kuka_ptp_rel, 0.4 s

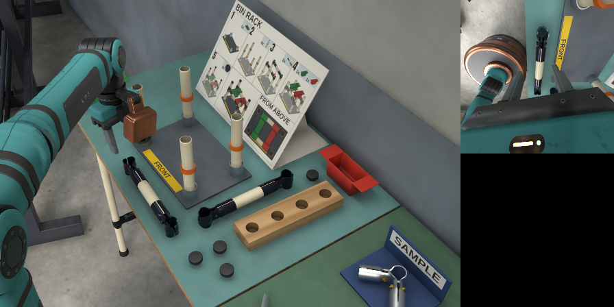R joints -14 -6 107 -6 84 126, 567 101 949, -6 -12 -99, 93 -37 -2, 56. Camera -215 -468 1798, 68 26 -69, 35 -94 0

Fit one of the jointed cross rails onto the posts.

PTP_REL {A1 4.41, A2 -1.49, A3 6.45, A4 -1.22, A5 -3.29, A6 7.90}
